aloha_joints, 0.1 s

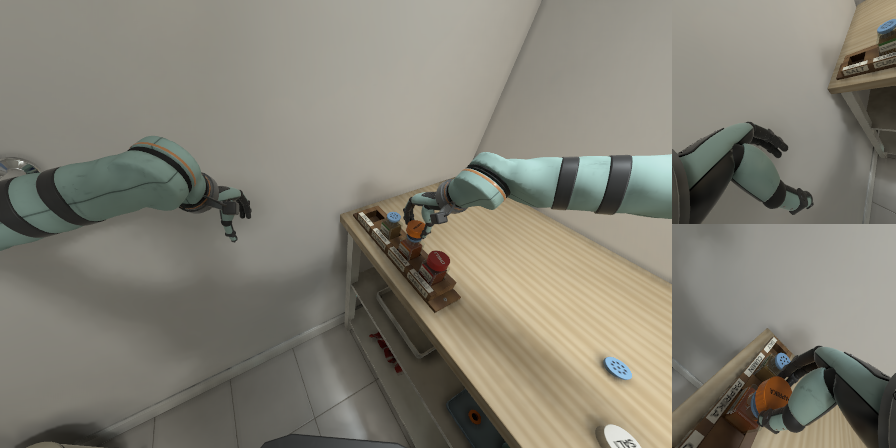R joints 107 67 -100 105 -113 47 -149, 561 -156 127, 0 0 -100, 89 45 0, 39, tips 13 9 104, 18 61 105, 3 61 105. L joints 75 80 -51 125 95 -95 94, 490 233 177, 0 0 -100, -100 0 0, 57, tips 13 -5 105, 18 -74 106, 3 -74 105. Torso joints 227. Base. Camera 158 6 497, 73 5 -68, 6 -100 -1
[1.314, 1.392, -0.898, 2.184, 1.658, -1.653, 1.639, 0.70, 0.013, -0.005, 0.105, 0.018, -0.074, 0.106, 0.003, -0.074, 0.105, 1.873, 1.175, -1.754, 1.837, -1.979, 0.818, -2.596, 0.48, 0.013, 0.009, 0.104, 0.018, 0.061, 0.105, 0.003, 0.061, 0.105, 0.227, 0.000, 0.000, 0.000]

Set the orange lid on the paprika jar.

[1.314, 1.392, -0.898, 2.184, 1.658, -1.653, 1.639, 0.70, 0.013, -0.005, 0.105, 0.018, -0.074, 0.105, 0.003, -0.075, 0.105, 1.866, 1.173, -1.755, 1.840, -1.991, 0.813, -2.584, 0.29, 0.013, 0.026, 0.102, 0.017, 0.052, 0.103, 0.004, 0.053, 0.103, 0.227, 0.000, 0.000, 0.000]
